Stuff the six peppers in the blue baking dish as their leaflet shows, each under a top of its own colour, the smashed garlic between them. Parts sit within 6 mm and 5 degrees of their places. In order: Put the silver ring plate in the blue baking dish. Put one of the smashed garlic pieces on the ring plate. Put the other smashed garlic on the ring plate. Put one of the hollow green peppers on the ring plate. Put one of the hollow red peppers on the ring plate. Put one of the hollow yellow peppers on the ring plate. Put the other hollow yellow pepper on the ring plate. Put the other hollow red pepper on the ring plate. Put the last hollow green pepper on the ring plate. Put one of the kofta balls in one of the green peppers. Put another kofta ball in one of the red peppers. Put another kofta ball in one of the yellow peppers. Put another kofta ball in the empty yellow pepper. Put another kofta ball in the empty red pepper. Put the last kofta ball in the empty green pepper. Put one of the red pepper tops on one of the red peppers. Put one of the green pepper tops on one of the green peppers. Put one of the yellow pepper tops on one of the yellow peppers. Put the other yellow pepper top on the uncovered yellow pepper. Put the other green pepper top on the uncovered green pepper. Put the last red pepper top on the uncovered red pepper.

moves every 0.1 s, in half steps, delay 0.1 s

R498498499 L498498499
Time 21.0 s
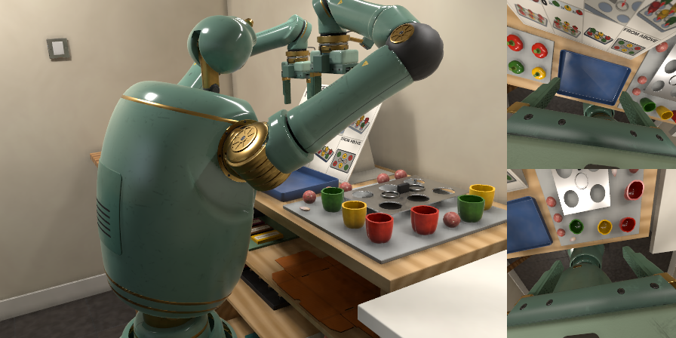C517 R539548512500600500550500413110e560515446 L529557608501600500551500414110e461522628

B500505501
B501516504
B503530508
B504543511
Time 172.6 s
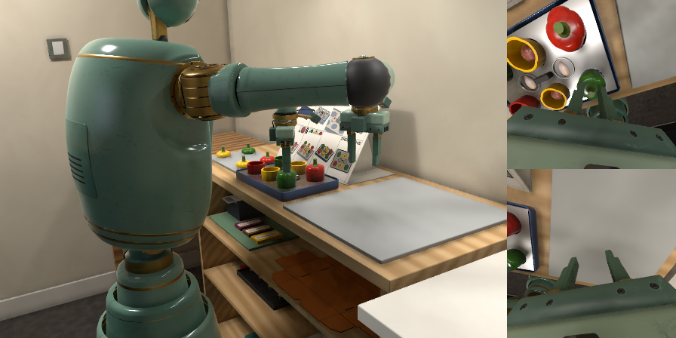C517 R562586534499600500581500441051e545528464 L515597569500600501489500401026e473536628

L497496500
L499474502
L498454506
L484456534e481476534
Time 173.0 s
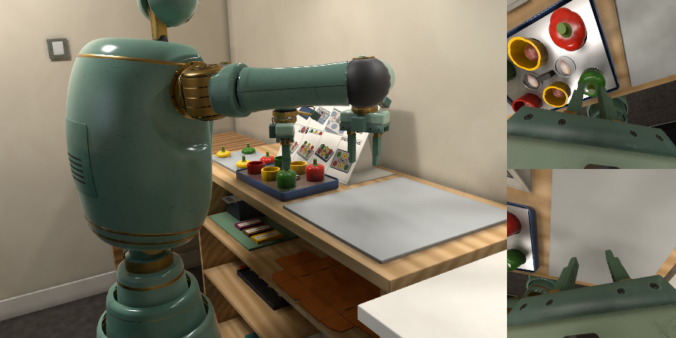C517 R562586534499600500581500441051e545528464 L515594570500600501489501401026e473534628

L470470566500500500504
L459490591
L452506602
L450514605
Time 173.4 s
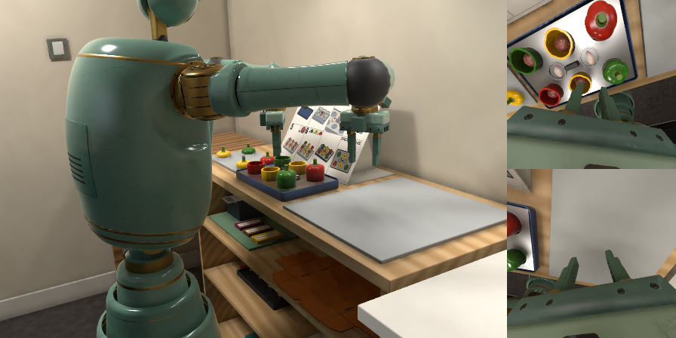C517 R562586534499600500581500441051e545528464 L508589586500600500489500401030e465530640

L451518606e418522574
L451520606500500503500e414526566
L451520606500500503504e411522558
L450520607
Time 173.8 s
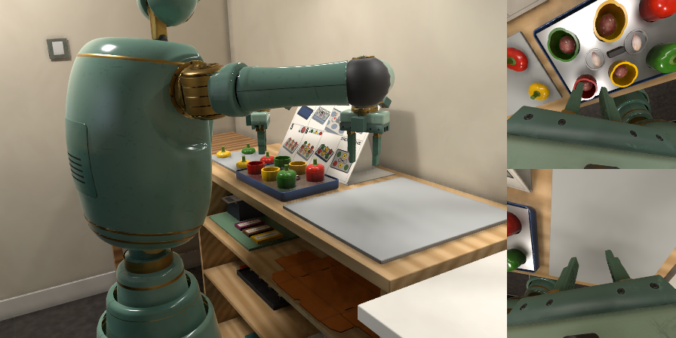C517 R562586534499600500581500441051e545527464 L498593609500600500489500401030e447535657

L451520606
L451522603502500501497
L455522598
L463520577
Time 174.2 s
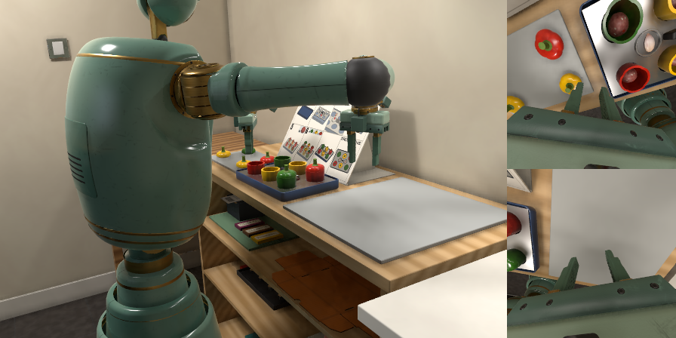C517 R562586534499600500581500441051e545527464 L487598633500600500488500401031e426538667

L475514550
L488508526
hold
hold
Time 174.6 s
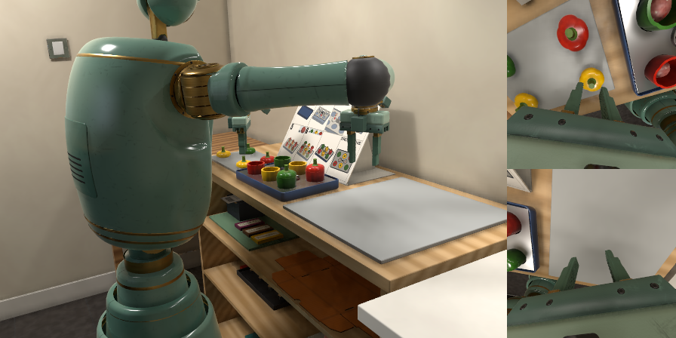C517 R562586534499600500581500441051e545527464 L483600642499600501488500401031e416540669

hold
L500522497498500499500
L501542496
L501532498
L501512498500500500478
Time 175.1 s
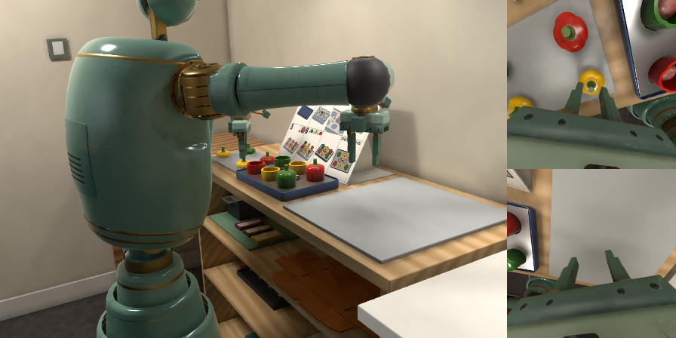C517 R562586534500600500581500441051e545527464 L483605642500600500489500401031e416543669

hold
hold
L498498499498500499497
hold
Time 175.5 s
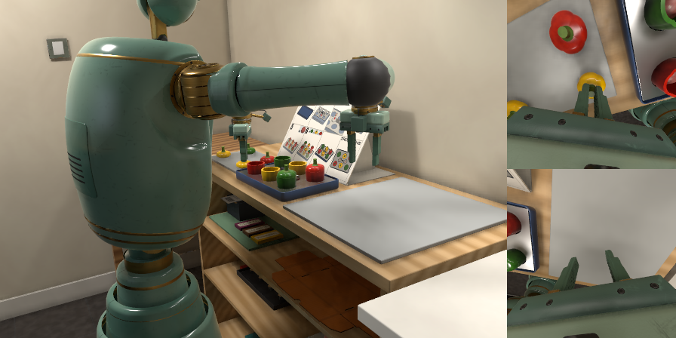C517 R562586534500600500581500441051e545527464 L483607642499600500489500401011e416544668

L498500499500500500497
L500498500500500500497
L500484500500500500497
L503466497501500498497
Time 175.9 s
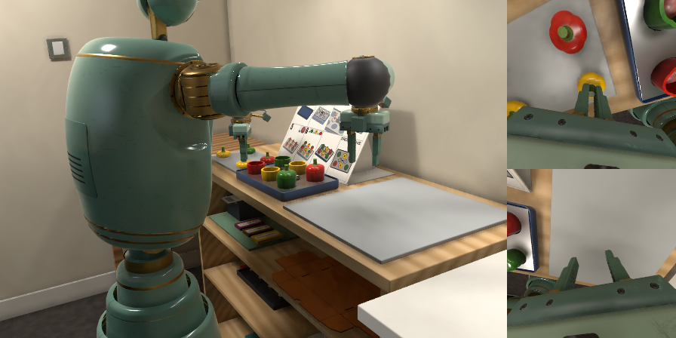C517 R562586534499600500581500441051e545527464 L483606642500600499489499401011e416544668

L525450474501500498497
L554440449500498500497
L576442430500498503497
L587452420502498501497
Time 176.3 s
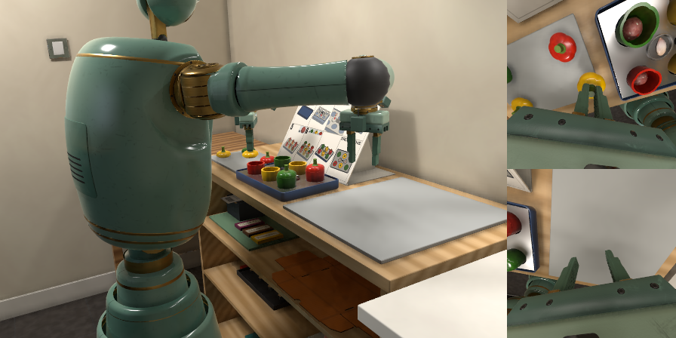C517 R562586534500600500581500441051e545527464 L492595634500600500489500401011e423539668

L593462413501498498497
L594466412498498499497
L595472410498498499497
L593478413501498498497e593492419
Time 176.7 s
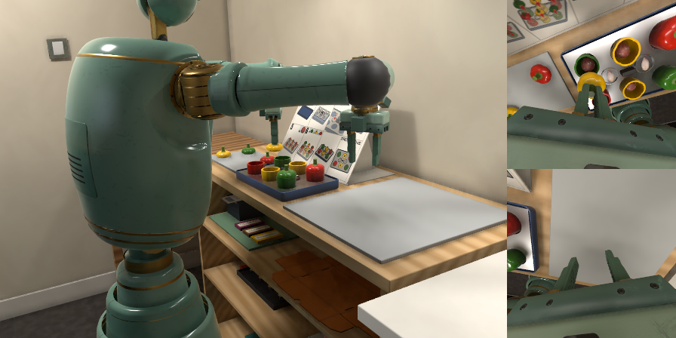C517 R562586534500600500581500441051e545527464 L512587615499600500491499400011e448532656

L574488429500498497497
L551500449500498497497
L526504475500500497497
L508502494500500497497
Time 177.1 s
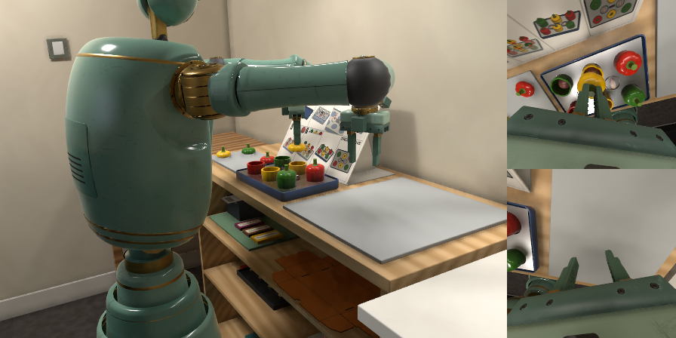C517 R562586534500600500581500441051e545527464 L527585601499600500492500400011e465531641

L499500502498500499497
hold
L499500502500500500497
L500502500
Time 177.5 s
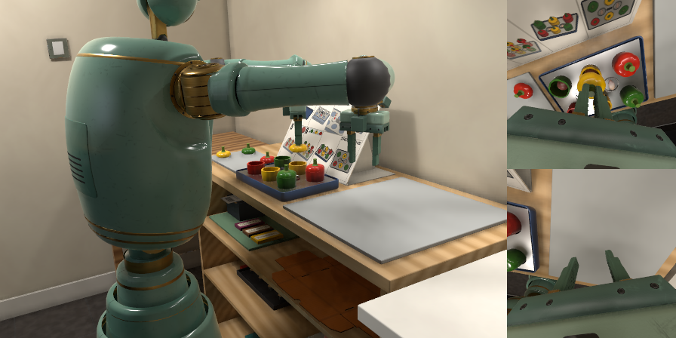C517 R562586534499600500581500441051e545527464 L527585601500600499492499400011e465531640

L497514500500502500500
L496530502500502500497
L496540502500502500497
L496542502501502498497
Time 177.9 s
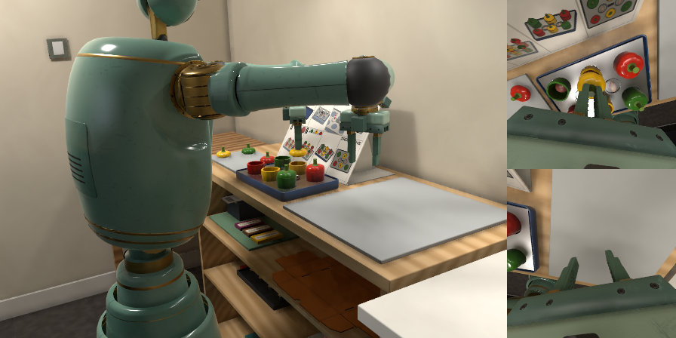C517 R562586534499600500581500441051e545527464 L527590601500600500491500400011e465533640

L497534500501500498497
L498522499
L498510499
L498502499500500500497
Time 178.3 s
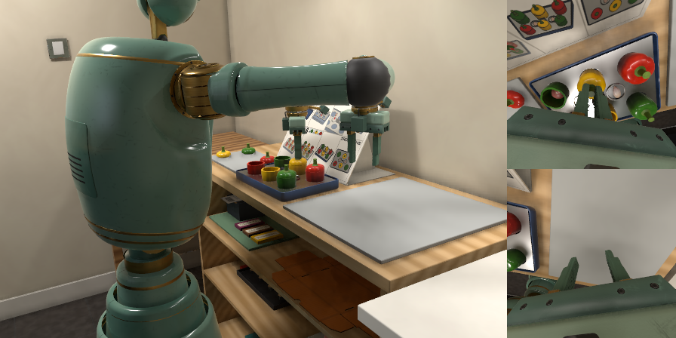C517 R562586534499600500581500441051e545527464 L526597601500600500491500400011e465538640

hold
hold
L500500500500500500515
hold
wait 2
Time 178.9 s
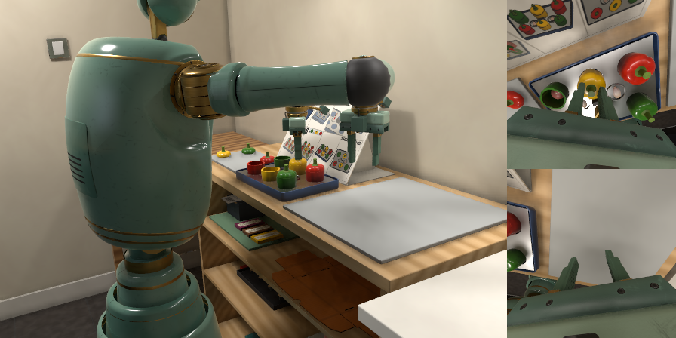C517 R562586534499600500581500441051e545527464 L526597601500600500491500400026e465538640

L497484500
L497462500
L486454517
L461462548
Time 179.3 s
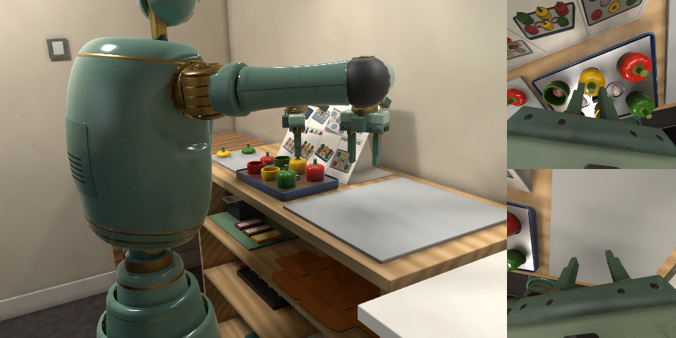C517 R562586534499600500581500441051e545527464 L526593601500600500491500400026e465536640

L439480577499500502500
L424498595
L418510598499500502505
L417514600e401518563
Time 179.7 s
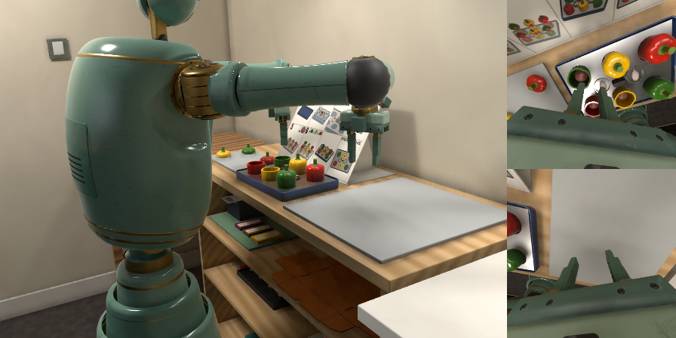C517 R562586534499600500581500441051e545527464 L515588616501600500491500400026e452533654

L420516600e399520553
L420516600
L420516600
L418516601
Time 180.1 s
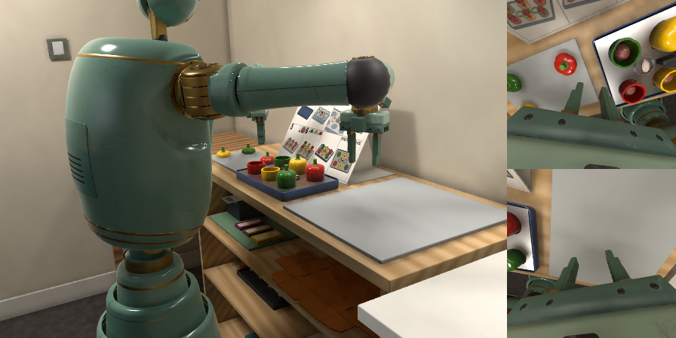C517 R562586534499600500581500441051e545527464 L497592639501600499491500400031e429536666

L420516600
L418516601
L420516600
L421518598
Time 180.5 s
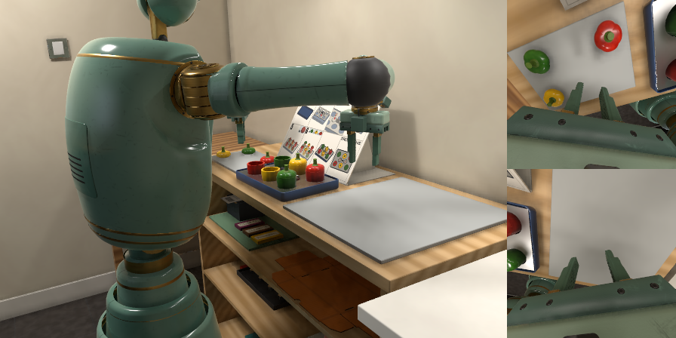C517 R562586534499600500581500441051e545527464 L479595661500600500491500400031e407538670

L431518586
L448516564
L467510538
L487504515
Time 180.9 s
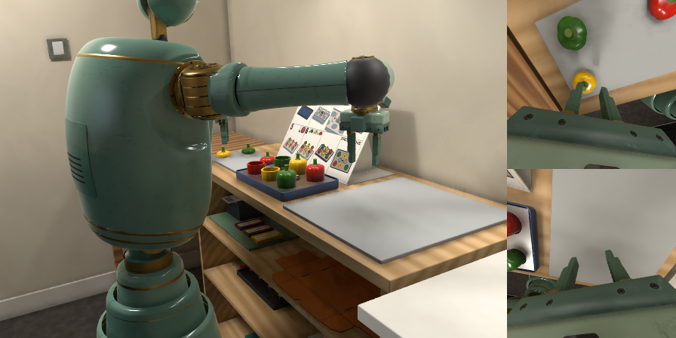C517 R561586534500600500581500441051e545527464 L465599680500600499491499400031e393539669

hold
hold
hold
L500510500
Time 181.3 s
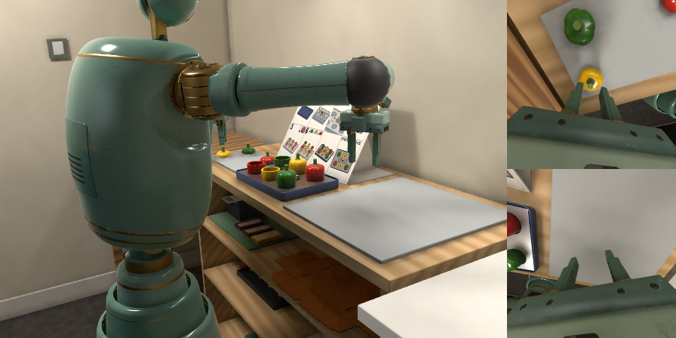C517 R562586534499600500581500441051e545527464 L463600682500600500491500400031e391539669

L499522502
L499528502
L500528500
L500520500
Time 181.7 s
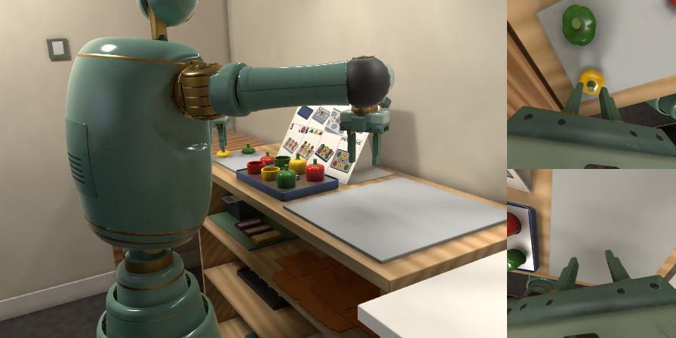C517 R562586534500600500581500441051e545527464 L463604682500600500491500400031e392540669

L498508499500500500478
hold
hold
L500500500501500498497
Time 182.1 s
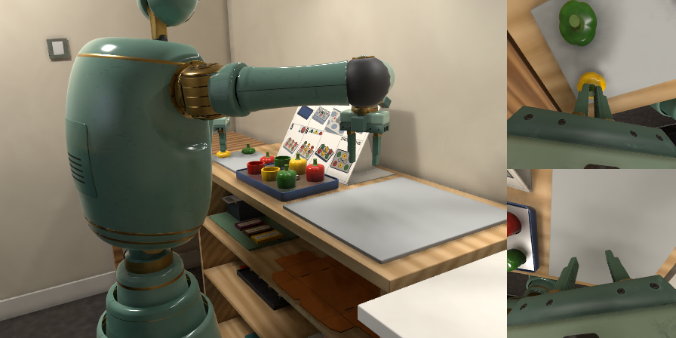C517 R562586534500600500581500441051e545527464 L463607682500600500491500400011e392541669

hold
L498498499500500500497
L498496499500500500497
L500484500500500500497
